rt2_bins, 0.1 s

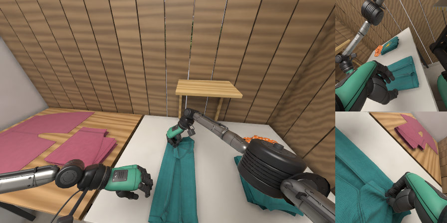R 575 45 829, 1 -13 -99, -13 98 -13, 0, tips 13 38 123, 22 47 125, 4 50 126, -13 47 122, -28 49 109. L 287 135 901, 8 -24 -97, -32 91 -25, 23, tips 15 -28 124, 21 -66 125, 4 -66 125, -12 -66 122, -28 -68 109. Base. Camera 135 14 1342, 83 13 -54, 15 -99 -2

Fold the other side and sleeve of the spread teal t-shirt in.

0 128 132 128 124 128 128 255 128 128 128 128 128 128 128 128 128 128 128 128 128 128 128 128 128 128 128 128 128 196 128 128 128 128 128 128 128 128 128 128 128 128 128 128 128 128 128 128
